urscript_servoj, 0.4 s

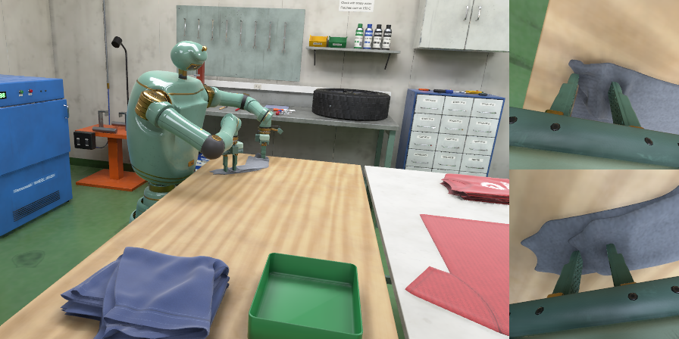R joints 78 10 -84 117 113 -128 7, 349 13 17, 2 -1 -100, 62 79 0, 34. L joints 83 70 -84 124 108 -100 105, 417 313 18, 0 0 -100, 34 -94 0, 42. Torso joints 231. Base. Camera 980 -1622 525, -29 92 -28, 95 31 5
servoj([1.3563, 0.1770, -1.4744, 2.0359, 1.9693, -2.2334, 0.1186]) # right
rq_move(175) # right
servoj([1.4448, 1.2299, -1.4594, 2.1616, 1.8864, -1.7459, 1.8260]) # left
rq_move(157) # left
set_torso([0.231])
set_base([0.000, 0.000, 0.0000])

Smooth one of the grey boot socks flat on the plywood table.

servoj([1.4127, 0.1802, -1.4736, 2.0608, 2.0284, -2.2273, 0.1477]) # right
servoj([1.4970, 1.2534, -1.4399, 2.1812, 1.9711, -1.8063, 1.8420]) # left
rq_move(148) # left
